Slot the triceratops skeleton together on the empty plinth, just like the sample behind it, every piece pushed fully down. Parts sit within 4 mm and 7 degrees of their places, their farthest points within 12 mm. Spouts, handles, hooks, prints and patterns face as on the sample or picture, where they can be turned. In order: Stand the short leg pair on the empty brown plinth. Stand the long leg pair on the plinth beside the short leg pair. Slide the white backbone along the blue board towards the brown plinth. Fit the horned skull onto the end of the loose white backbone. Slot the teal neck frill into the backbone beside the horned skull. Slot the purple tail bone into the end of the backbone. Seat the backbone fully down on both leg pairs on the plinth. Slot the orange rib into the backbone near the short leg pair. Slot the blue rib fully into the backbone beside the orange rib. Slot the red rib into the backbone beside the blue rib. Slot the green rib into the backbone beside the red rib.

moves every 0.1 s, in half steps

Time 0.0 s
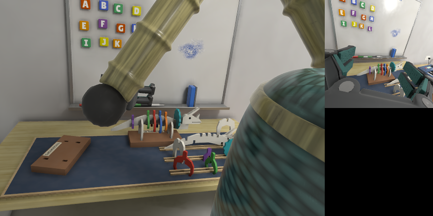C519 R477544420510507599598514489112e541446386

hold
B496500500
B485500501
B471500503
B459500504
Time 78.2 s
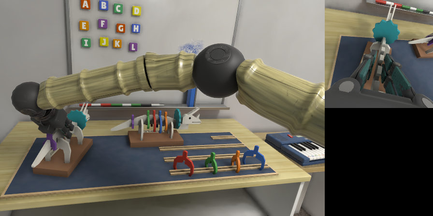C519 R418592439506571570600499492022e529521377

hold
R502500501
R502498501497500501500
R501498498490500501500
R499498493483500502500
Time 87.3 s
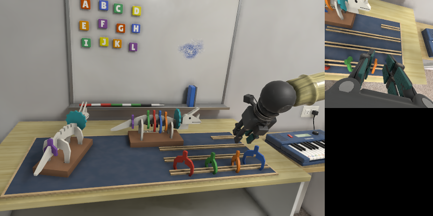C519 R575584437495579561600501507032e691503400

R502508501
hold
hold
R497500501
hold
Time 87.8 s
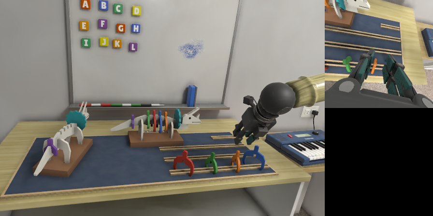C519 R575585437495579561600501507032e691503400

hold
R497500501
hold
hold
hold
R498516504502500501500
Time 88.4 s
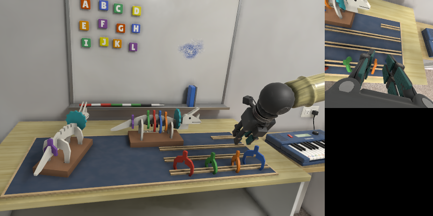C519 R574585437495579561600501507032e691503400

R498534508
R498544512
R498544512
R499536511
R498526508
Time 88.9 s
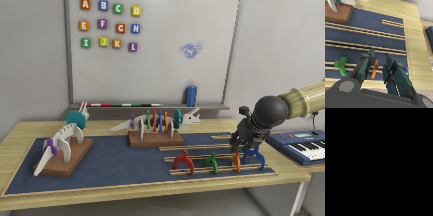C519 R574595441495578562600501507032e688507403

R498514504
R500504500
hold
hold
hold
hold
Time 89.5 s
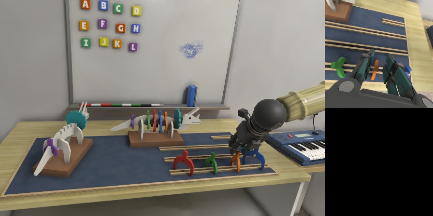C519 R574597441495578562600501507032e688507404

hold
R501498498
hold
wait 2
R498500499500500500468
hold
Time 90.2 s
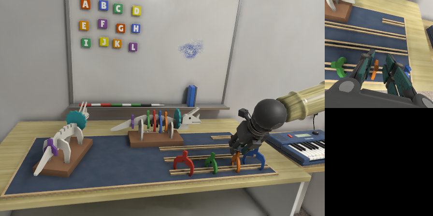C519 R574597441495578562600501507024e688507404

hold
hold
hold
hold
R500486500
R500462500
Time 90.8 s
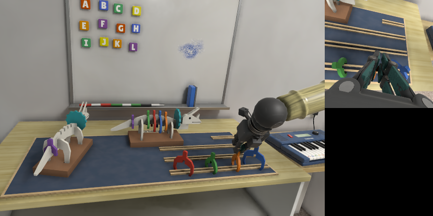C519 R574596441495578562600501507007e688507403

R487436500500498500500
R468416501500494500500
R446414503500486500500
R423424504500478500500
R409438503500474500500
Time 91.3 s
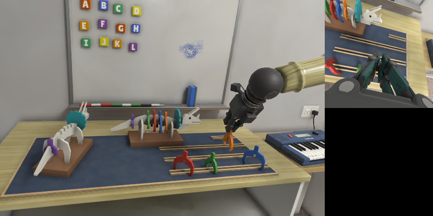C519 R560574442487578561598501520007e684497401

R400450505500472500500e445470513
R395458504502470501500
R395464504502470501500
R392468505499470502500
R391472504499470502500
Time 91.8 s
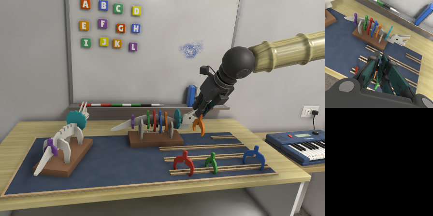C519 R531563443471579555589501546007e665489405

R392476505502470501500
R392480505502470501500
R389482503499470502500
R389484503499470502500
R388486505501470503500
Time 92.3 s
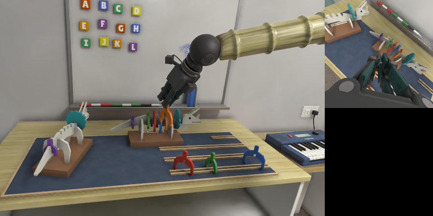C519 R501558445458579545573501568007e644486409

R390488506501472503500
R390488506502472501500
R391490504502470501500
R389494503499470502500
R390496506499472502500
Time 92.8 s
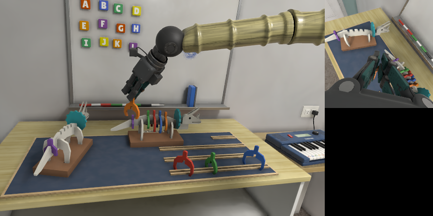C519 R471555446447579531552501586007e621491413

R390498506502472501500
R389500503502472501500
R389504503501470503500
R390510506501470503500
R391518507501472503500
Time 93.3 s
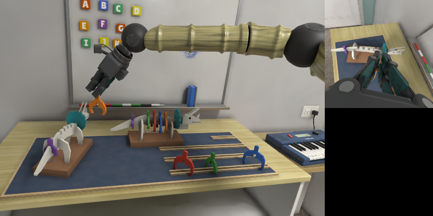C519 R443555447441579517529501596007e594505414

R392528505502472501500
R401542503502474501500
R416560504502480501500
R441564504501488503500
R470560502501494503500
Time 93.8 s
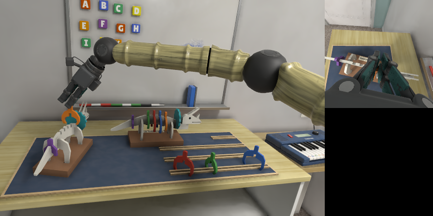C519 R419567448438579504508501600007e569524410

R492540502502498501500
R501518503
hold
hold
hold
hold
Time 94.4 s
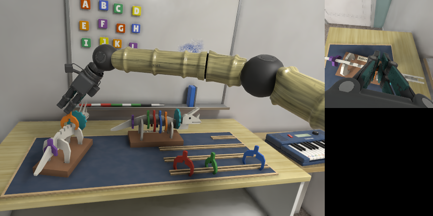C519 R418572449438578504507500600007e567527410

hold
R502500501
hold
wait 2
R500504500500498500500
R500510500
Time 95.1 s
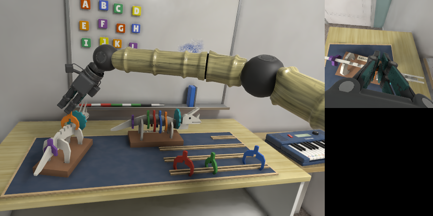C519 R418573449438578504506500600007e568528411

R500514500
R500516500
R500516500
R500520500
R501520498
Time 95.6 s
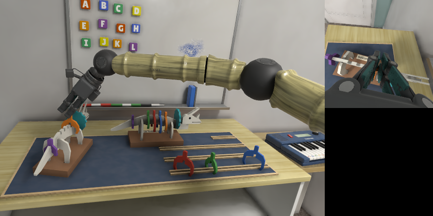C519 R418577449438578504506500600007e568530411

R501528498
R497532501
R498532499
R500532500
R500532500
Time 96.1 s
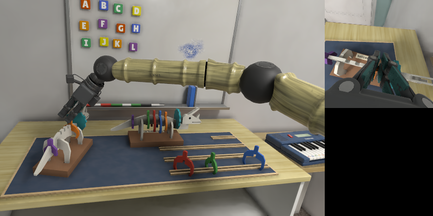C519 R418582449437578504506500600007e568532412

hold
hold
R500514500
R500502500
R500500500
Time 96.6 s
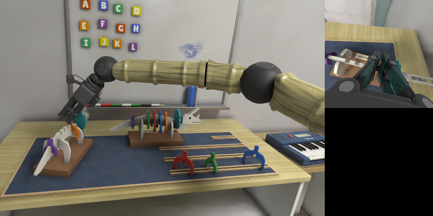C519 R418582449437578504506500600007e568532412

hold
hold
R500500500500500500514
hold
hold
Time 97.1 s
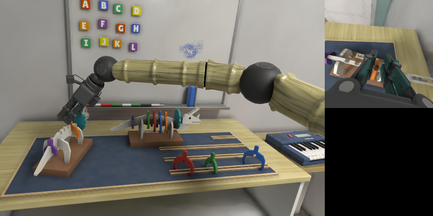C519 R418582449438578503506500600021e568532412

hold
R504486497
R512466500
R529454497
R550458496
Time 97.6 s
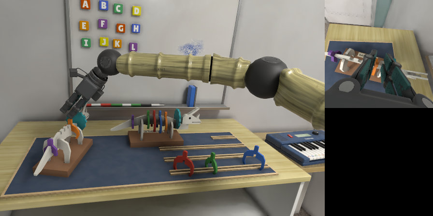C519 R422575448438578504506500600021e572528413

R574468497500502500500
R594480499498506499500
R605486496498508499500
R608492495498510499500
R609494496498510499500
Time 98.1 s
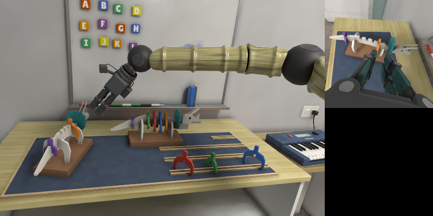C519 R446570447438578508513500599021e599518420

R609494496499510497500
R609494496501510498500
R608494495498510499500
R610496494498512499500
R609496496498512499500
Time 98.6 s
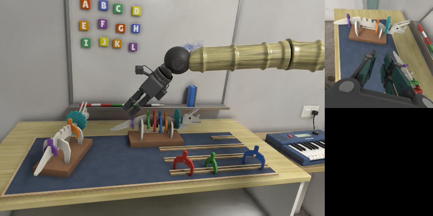C519 R479569446439578515524500597021e629511421

R609498496499510497500
R609498496499510497500
R609498496498512499500
R609498496498512499500
R609498496499512497500
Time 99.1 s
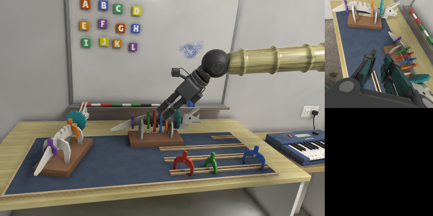C519 R509568444441578521535501594021e657509416

R609496496501510498500
R608500495501510498500
R608500495498512499500
R608500498498512499500
R609502496499512497500e602540460
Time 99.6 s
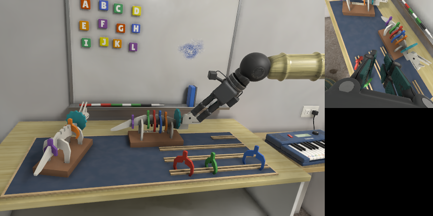C519 R539567443443578528544501590021e686513407

R609502496499510497500
R608506498499510497500
R607506499500512500500
R608508498500512500500
R608512498499512497500
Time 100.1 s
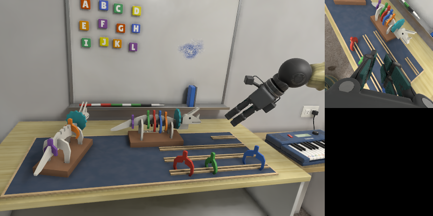C519 R569569442446577533553501585021e712527393

R607518499499512497500
R604524502499510497500
R597534503498508499500
R572540505500506500500
R540544506
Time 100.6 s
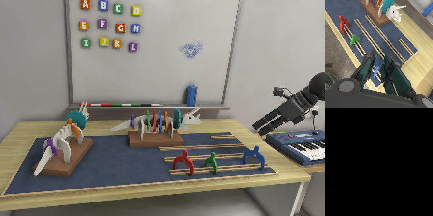C519 R593578442449577537560501580021e731546376

R515534506499502497500
R503516504
hold
hold
hold
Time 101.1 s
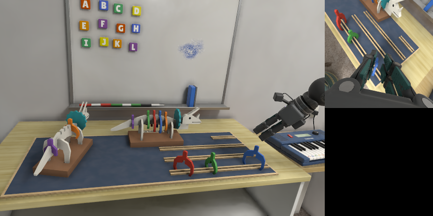C519 R594581443450578537560501580021e732548374

hold
hold
R496498498
hold
hold
hold
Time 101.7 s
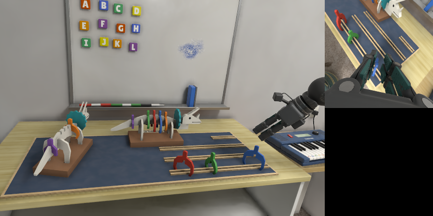C519 R594581443450578537560501580021e732548375

R496516503500500500511
R493534508500502500500
R493542510
R491540509
R492536507
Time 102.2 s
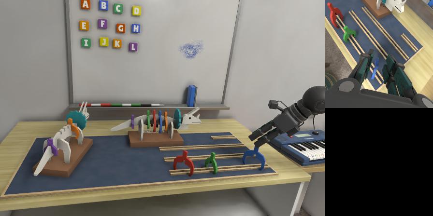C519 R592590445450578537561501579032e730547376

R493528505
R496514503
hold
hold
R498498499500500500468
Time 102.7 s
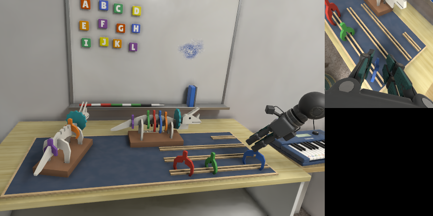C519 R591594446450578538561501579032e730547377

hold
hold
hold
R498496499
R498476499
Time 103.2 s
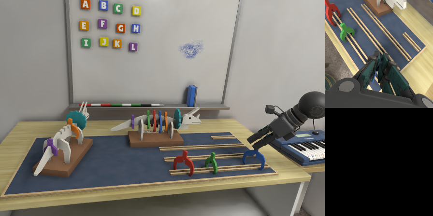C519 R591593446450578537561501579007e729546377

R494456499
R467446498
R435444499500498500500
R411450500501494498500
R402458497501492498500e429436564
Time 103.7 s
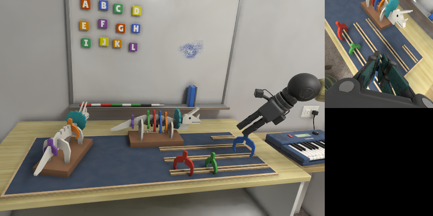C519 R576579446450579536559500581007e721536386

R400462496502490501500
R397468496501488503500
R397470496499488502500
R397470496500490500500
R397472496502490501500
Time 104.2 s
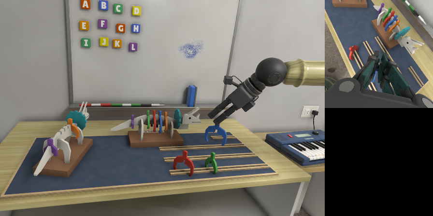C519 R551571445447579531551500586007e698519402

R397472496502488501500
R397474496500488500500
R395474495499490502500
R395476495501490503500
R397476496502488501500e408478527
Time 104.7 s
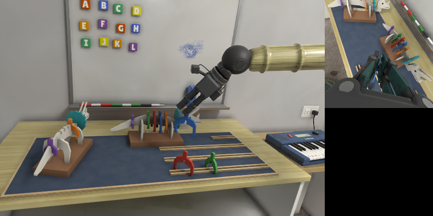C519 R519563444443579525541501591007e672507411

R396476498502488501500e404484525
R396478498502490501500e407484520
R395476495502490501500
R395478495499490502500
R395480495499490502500
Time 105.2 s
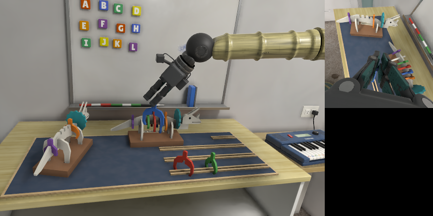C519 R490557444441579518531501595007e645503417

R397482496502490501500
R396482498502488501500
R394482497502488501500
R394488497502490501500
R394488497501490503500
